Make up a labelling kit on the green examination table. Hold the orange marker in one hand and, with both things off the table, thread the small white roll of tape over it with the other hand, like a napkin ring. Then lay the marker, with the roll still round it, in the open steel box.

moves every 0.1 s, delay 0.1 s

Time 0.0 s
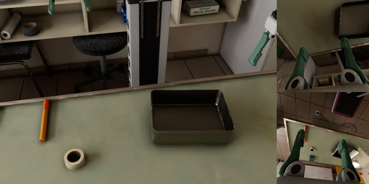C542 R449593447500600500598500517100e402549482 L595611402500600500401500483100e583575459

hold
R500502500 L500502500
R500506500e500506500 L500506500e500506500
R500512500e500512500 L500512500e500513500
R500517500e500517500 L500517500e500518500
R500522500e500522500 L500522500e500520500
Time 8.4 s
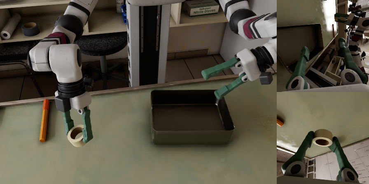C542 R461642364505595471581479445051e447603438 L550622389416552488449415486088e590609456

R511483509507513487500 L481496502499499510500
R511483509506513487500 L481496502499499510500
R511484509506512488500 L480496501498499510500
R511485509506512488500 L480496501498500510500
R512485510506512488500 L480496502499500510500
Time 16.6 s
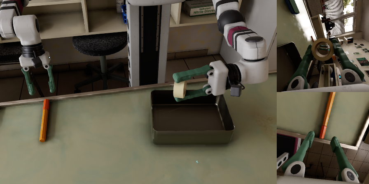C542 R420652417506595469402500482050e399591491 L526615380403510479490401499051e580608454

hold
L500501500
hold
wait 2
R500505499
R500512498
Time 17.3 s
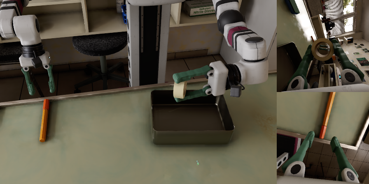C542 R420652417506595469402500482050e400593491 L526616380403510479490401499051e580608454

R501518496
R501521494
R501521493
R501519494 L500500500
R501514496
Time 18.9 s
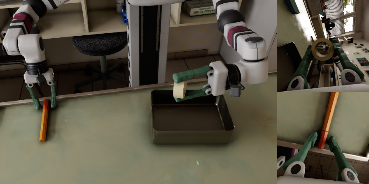C542 R421666413506595469402500482030e405608489 L526616380403510479490401499051e580608454

hold
hold
R500500500
R500498500
R501490499
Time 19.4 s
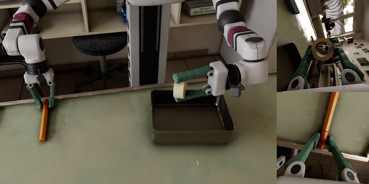C542 R421666413506595469402500482018e405608489 L526616379403510479490401499051e580608454

R503481499
R508471498499496500500
R513464497498491501500
R518464496497487501500
R522468494497484501500
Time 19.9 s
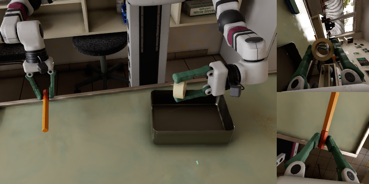C542 R426650412508594467404498471018e402597487 L526616379403510479490401499051e580608454

R525472493496483502500
R527475492496483502500
R529477492496483501500
R530478492496484501500
R531480492496484502500
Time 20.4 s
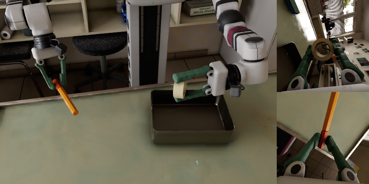C542 R439637408515592464417492445018e403596481 L526616379403510479490401499051e580608454

R533482491496483502500
R534484491496483501500
R534485491496483501500
R534486491496483501500
R534487491496484501500
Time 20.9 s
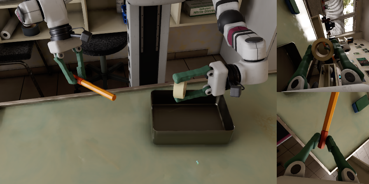C542 R458628403524590463439484422018e411603468 L526616379403510479490401499051e580608454

R535488491496484502500
R535489491496484502500
R535491490497487501500
R534492491498490501500
R527494493498494500500
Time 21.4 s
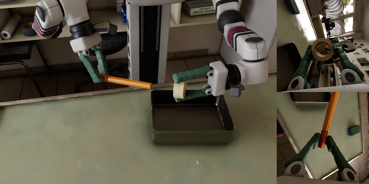C542 R479622397532589466466477409018e430610451 L526616379403510479490401499051e580608454

R518496494
R509498497
R503499499
R501500500
hold
hold
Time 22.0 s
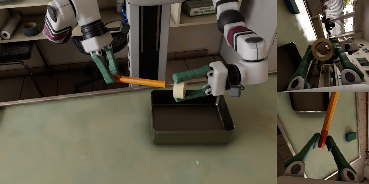C542 R484621396533588465467476409018e435611448 L526616379403510479490401499051e580608454

hold
L496501502
L490502505
L485502507
L481501507500500501500
L479502507
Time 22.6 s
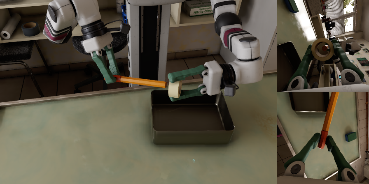C542 R484621396533588465467476409018e435611448 L521616382403510479490401499051e576613456

L478503508500499501500
L478502508
L478502508
L477502507
L478502507
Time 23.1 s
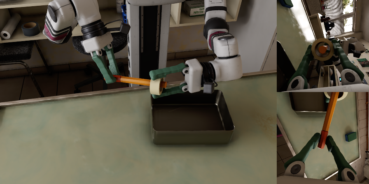C542 R484621396533588465467476409018e435611448 L510618385403509478491400498051e569618459

L480503507
L484504506
L489505504
L494505502
L497503501
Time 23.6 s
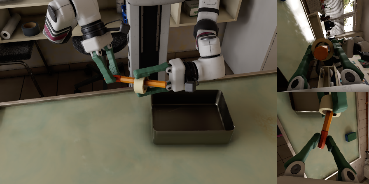C542 R484621396533588465467476409018e435611448 L499620389403509478491400499051e562621462

hold
hold
hold
L500499500500500500521
hold
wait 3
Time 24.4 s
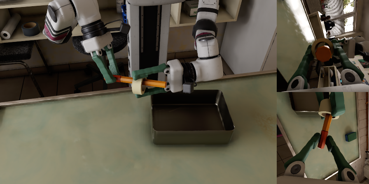C542 R484621396533588465467476409018e435611448 L499620389403509478491400498051e561621462

hold
hold
hold
L506500501500500500516
L516499503
